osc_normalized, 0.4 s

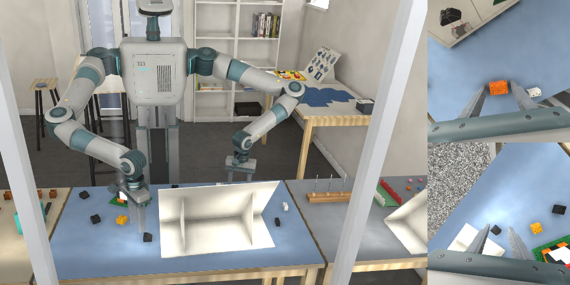R 684 -78 85, 0 0 -100, -86 -51 0, 52. L 422 358 16, 0 0 -100, -37 -93 0, 68. Base. Camera 1714 17 934, -88 15 -45, 15 99 3

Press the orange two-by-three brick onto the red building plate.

[0.000, 0.000, 0.000, 0.000, 0.000, 0.000, 0.19, -0.001, 0.002, -0.003, -0.002, 0.004, 0.000, 0.43, 0.000, 0.000, 0.000]
